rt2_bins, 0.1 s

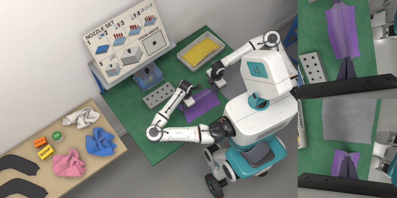R 356 49 87, 1 0 -100, -99 -10 -1, 3. L 333 261 87, 0 0 -100, -100 -9 0, 2. Base. Camera -368 666 1763, 45 -13 -88, -43 -90 -9

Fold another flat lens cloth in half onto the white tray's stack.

0 128 128 134 128 128 128 250 128 129 135 128 128 128 252 128 128 128
